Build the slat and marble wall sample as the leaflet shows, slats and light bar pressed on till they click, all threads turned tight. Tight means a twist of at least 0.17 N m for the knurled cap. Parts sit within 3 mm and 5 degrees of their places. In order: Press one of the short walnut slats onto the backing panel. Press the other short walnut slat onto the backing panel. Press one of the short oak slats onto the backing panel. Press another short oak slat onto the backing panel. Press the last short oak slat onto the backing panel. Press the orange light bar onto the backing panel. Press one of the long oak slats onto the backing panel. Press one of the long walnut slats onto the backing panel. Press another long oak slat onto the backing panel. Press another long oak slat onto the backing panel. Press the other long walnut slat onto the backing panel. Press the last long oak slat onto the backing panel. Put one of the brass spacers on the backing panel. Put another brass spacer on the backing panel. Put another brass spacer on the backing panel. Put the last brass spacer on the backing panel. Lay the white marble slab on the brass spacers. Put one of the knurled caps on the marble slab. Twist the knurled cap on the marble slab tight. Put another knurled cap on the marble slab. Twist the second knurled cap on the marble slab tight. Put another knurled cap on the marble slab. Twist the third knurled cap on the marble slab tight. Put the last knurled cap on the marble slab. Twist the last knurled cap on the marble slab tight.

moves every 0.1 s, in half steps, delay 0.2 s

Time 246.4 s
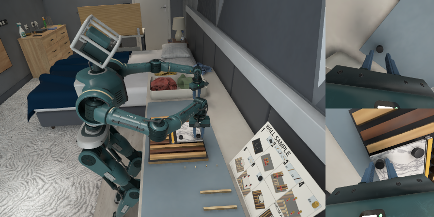C532 R542699487500600499400499494031e489643435 L556700603500600499415500448033e481636609

R499500502500380500500
R500500500500378500500
R500500500500378500500e500490497
R500500500501380498500
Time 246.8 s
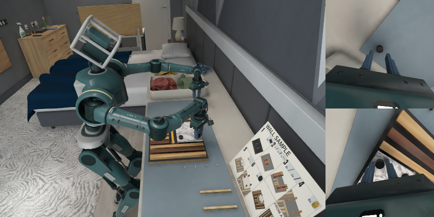C532 R542699487499600499441499419031e489641435 L556700603500600499415500448033e481636609

R500498500501380498500
R500500500500386500468
R500500500500430500500
R500500500500474500500
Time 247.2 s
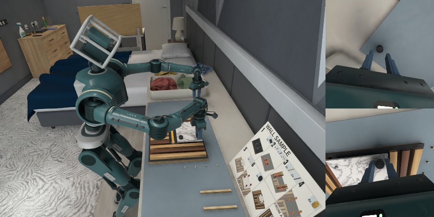C532 R542698487500600500527500404031e489640434 L556700603500600499415500448033e481636609

hold
hold
hold
R500500500500550500500e502496501
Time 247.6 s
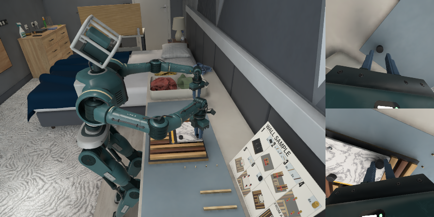C532 R542699487500600499556499417023e489640434 L556700603500600499415500448033e481636609

R500500500500600500500
R500500500500620500500
R500500500500620500500
R500500500500620500500e498502499
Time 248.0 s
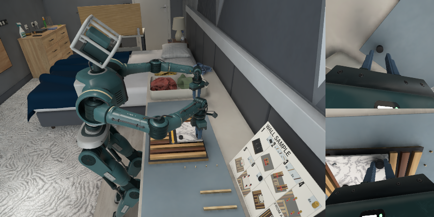C532 R542699487500600499512499401023e489640434 L556700603500600499415500448033e481636609

R500500500500620500500
R500500500500622500500
R500500500500620500500
R500500500500620500500e500506503
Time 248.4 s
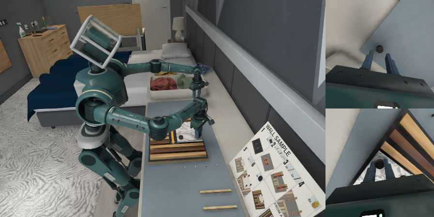C532 R542699487500600499431499428023e489641434 L556700603500600499415500448033e481636609

R500500500500620500500
R500500500500622500500
R500500500500620500500e498502499
R500500500500620500500
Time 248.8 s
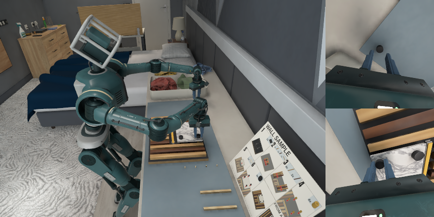C532 R542699487500600499400500509023e489643435 L556700603500600499415500448033e481636609

R500500500500620500500
R500500500500620500500
R500500500500622500500
R500500500500622500500e500506503
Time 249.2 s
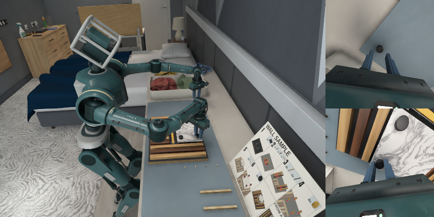C532 R542699487500600499444500583023e489644435 L556700603500600499415500448033e481636609

R500500500500622500500
R501500498500620500500
R501500498500620500500e499508502
R501500498500620500500
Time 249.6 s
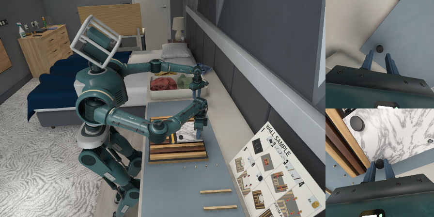C532 R542699487500600500529500596023e488646435 L556700603500600499415500448033e481636609

R501500498500622500500
R501500498500622500500
R501500498498620499500e499506502
R500500497497620500500
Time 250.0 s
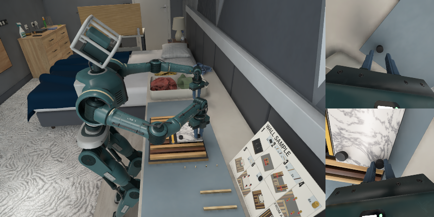C532 R542699487500600500593500537023e488649436 L556700603500600499415500448033e481636609

R500500497500614500510
R500500497500572500508
hold
R500500503500504500500
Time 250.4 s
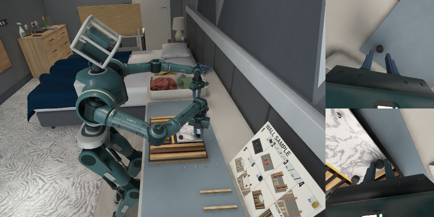C532 R542699487500600500590500457029e487651437 L556700603500600499415500448033e481636609

hold
hold
hold
R500500500500450500500
R500500500500400500500
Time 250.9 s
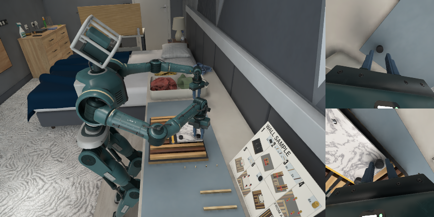C532 R542699487500600500588500452031e487652437 L556700603500600499415500448033e481636609

R500500500500380500500e504484495
R498500499500380500500
R500500500500380500500
R500500500500380500500
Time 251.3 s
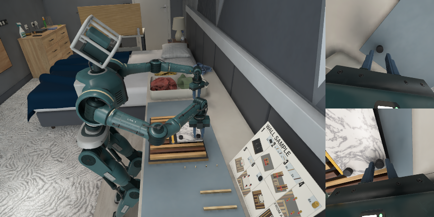C532 R542699487500600500600500508031e487650436 L556700603500600499415500448033e481636609

R500500500500380500500e506486500
R500500500500380500500
R500500500500380500500
R500500500499378502500
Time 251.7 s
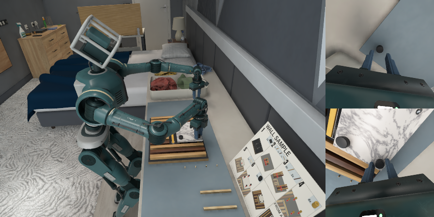C532 R542699487500600499557501582031e488647435 L556700603500600499415500448033e481636609

R500500500499378502500e503484500
R500500500500378500500
R500498500500380500500
R499500502500380500500
